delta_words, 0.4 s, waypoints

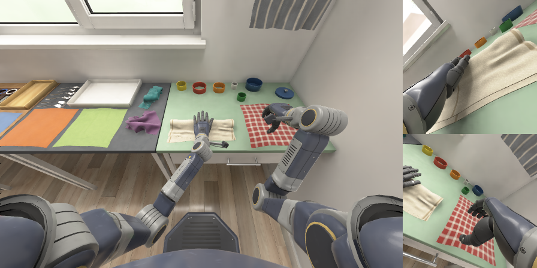R 274 417 375, 0 98 21, 0 -21 98, 60, tips 15 9 124, 21 84 126, 4 84 125, -13 85 122, -28 87 109. L 19 597 476, 1 86 50, 1 50 -86, 29, tips 55 -104 74, 27 -143 97, 4 -153 102, -18 -145 98, -40 -123 85. Base. Head 0 53. Camera 1379, 0 80 61, 100 0 0

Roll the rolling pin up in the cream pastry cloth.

R right 0 close 1t500500500i500500500m500500500r500500500l500500500 L left 1 down 3 away 14 tipnear 1 tipleft 1 open 3t502503504i500499500m500500500r500500499l500500500 B500500500
